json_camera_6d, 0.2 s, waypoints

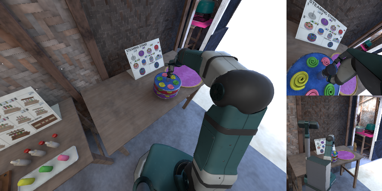R 208 -177 741, 0 60 80, 2 -80 60, 21, tips 13 21 125, 18 69 125, 6 45 70. Base. Head 24 53. Camera 709, 0 -60 -80
{"arm": {"position": [0.208, -0.177, 0.741], "rotation": [-1.000, -0.017, 0.015, 0.022, -0.797, 0.604], "gripper": 0.021, "thumb": [0.013, 0.021, 0.125], "index": [0.018, 0.069, 0.125], "middle": [0.006, 0.045, 0.070]}, "base": [0.000, 0.000, 0.000], "head": [0.422, 0.921]}

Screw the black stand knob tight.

{"arm": {"position": [0.207, -0.177, 0.740], "rotation": [-1.000, -0.017, 0.013, 0.022, -0.796, 0.605], "gripper": 0.007, "thumb": [0.018, 0.020, 0.125], "index": [0.014, 0.070, 0.125], "middle": [0.006, 0.045, 0.069]}, "base": [0.000, 0.000, 0.000], "head": [0.422, 0.921]}
